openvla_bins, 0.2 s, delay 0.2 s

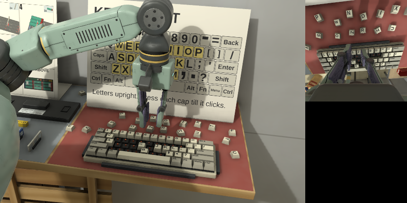R -1 39 735, -3 86 50, 97 15 -20, 24. Camera 474, 4 -86 -50

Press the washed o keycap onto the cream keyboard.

118 122 144 127 135 132 51
